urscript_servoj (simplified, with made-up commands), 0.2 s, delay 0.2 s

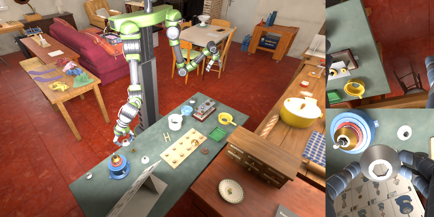R joints 39 33 89 -35 -99 -131, 490 -637 1038, 0 0 -100, 20 98 0, 51, tips 0 -35 145, 12 34 147, -12 34 146. L joints 35 9 133 -23 -106 -158, 385 479 1067, 0 0 -100, 34 94 0, 126, tips 0 75 145, 12 -74 147, -12 -74 147. Torso joints 666. Base. Camera 1136 -902 1875, -56 51 -66, 69 72 -3
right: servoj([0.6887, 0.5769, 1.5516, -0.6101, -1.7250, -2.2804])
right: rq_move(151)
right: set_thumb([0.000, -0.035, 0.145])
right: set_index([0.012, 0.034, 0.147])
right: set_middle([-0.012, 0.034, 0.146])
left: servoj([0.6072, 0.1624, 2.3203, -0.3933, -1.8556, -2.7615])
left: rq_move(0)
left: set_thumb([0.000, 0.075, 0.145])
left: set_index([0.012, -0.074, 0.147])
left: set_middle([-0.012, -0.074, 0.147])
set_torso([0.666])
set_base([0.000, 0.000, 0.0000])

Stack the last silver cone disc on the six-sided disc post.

right: servoj([0.8163, 0.6449, 1.2725, -0.6269, -1.5740, -2.1211])
right: rq_move(181)
right: set_thumb([0.000, -0.032, 0.145])
right: set_index([0.012, 0.031, 0.146])
right: set_middle([-0.012, 0.030, 0.146])
left: servoj([0.6067, 0.1627, 2.3195, -0.3942, -1.8551, -2.7616])
set_base([0.000, 0.000, 0.0002])
